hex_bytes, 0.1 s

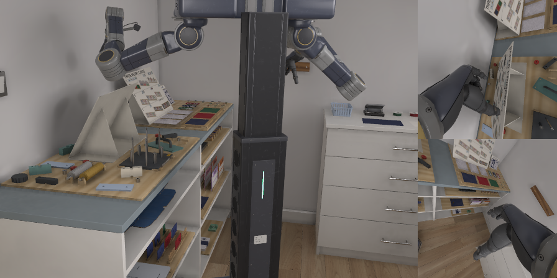R 366 269 1978, 0 100 0, -53 0 85, 96, tips 15 -12 123, 21 106 124, 4 106 125, -13 107 122, -28 104 102. L -403 222 1860, 9 97 -23, 46 -25 -85, 57, tips 15 2 125, 15 -96 126, 6 -43 74, -10 -40 66, -21 -39 59. Base. Camera 569, 0 27 96, 100 -1 0

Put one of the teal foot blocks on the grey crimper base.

8008008008008008000008008008008008008008008008008008008008008008006BB7BD8167B380A7A963B800800800800800800800800800800800800800800800800800800
